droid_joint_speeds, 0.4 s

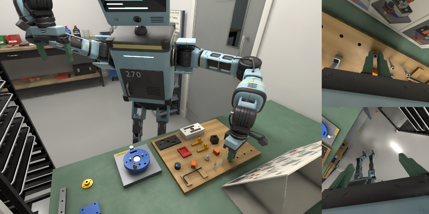R joints 138 47 -84 98 117 -115 58, 410 -257 410, 0 0 -100, 0 -100 0, 110. L joints 106 70 -105 88 -89 75 -109, 468 494 47, 1 0 -100, 80 -60 0, 11. Torso joints 481. Base. Camera 1008 296 603, -83 -16 -53, -19 98 0

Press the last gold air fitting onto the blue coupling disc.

[0.00, 0.00, 0.00, 0.00, 0.00, 0.00, 0.00, 0.00, 0.02, 0.01, 0.01, 0.01, 0.00, 0.03, 0.00, 1.00, 0.000, 0.000, 0.000, 0.000]
